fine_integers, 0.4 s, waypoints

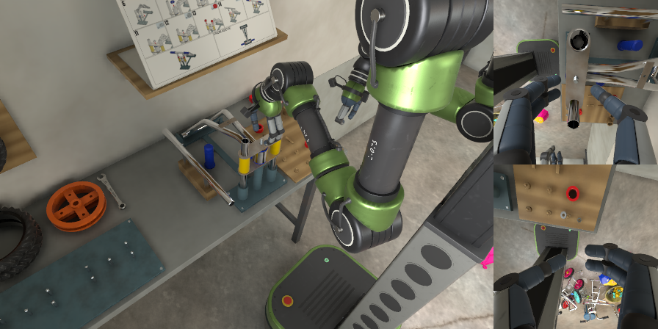R 309 -179 180, 0 0 -100, 18 -98 0, 25, tips 0 -22 130, 12 20 131, -12 20 131. L 395 116 255, -1 3 -100, 99 -12 -1, 45, tips 0 32 146, 12 -30 147, -12 -30 146. Base. Camera -62 656 960, 44 -46 -77, -69 -72 4
30878,-17900,18027,31264,2796,-59,2469,0,-2159,12964,1151,2042,13074,-1152,1997,13067,39543,11560,25514,-23329,-20651,-145,4465,0,3160,14577,1151,-3010,14694,-1152,-3020,14644,0,0,0

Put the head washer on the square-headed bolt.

32054,-16533,13863,30134,6774,-851,2444,0,-2155,12970,1151,2050,13090,-1151,1985,13075,39961,17708,29077,-20523,-23440,-80,2339,0,1782,14436,1152,-1782,14557,-1151,-1905,14606,12,-25,-2
